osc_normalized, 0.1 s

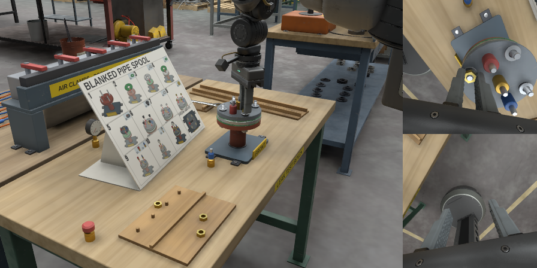R 426 -328 318, 0 0 -100, -27 -96 0, 57. L 541 118 152, -1 0 -100, 95 -30 0, 16. Base. Camera -201 807 541, 73 -53 -42, -59 -81 0

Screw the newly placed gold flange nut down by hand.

[0.000, 0.000, 0.000, 0.000, 0.000, 0.000, -0.04, 0.000, 0.000, 0.000, 0.003, 0.002, -0.346, 0.79, 0.000, 0.000, 0.000]
